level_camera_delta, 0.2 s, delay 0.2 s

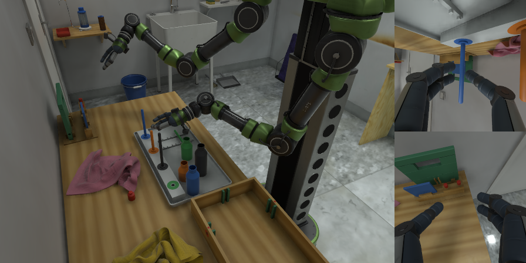R -450 526 1308, -67 71 -19, -27 0 96, 56, tips 0 -37 145, 12 36 147, -12 36 147. L -181 681 1011, -87 43 23, -28 -4 -96, 16, tips 0 17 145, 12 -16 147, -12 -16 147. Base. Camera 786, 0 58 81, 100 0 0

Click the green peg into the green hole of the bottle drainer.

R467455561500500500501t500500500i500500500m500500500 L540508505470522463501t500500500i500500500m500500500 B500500500
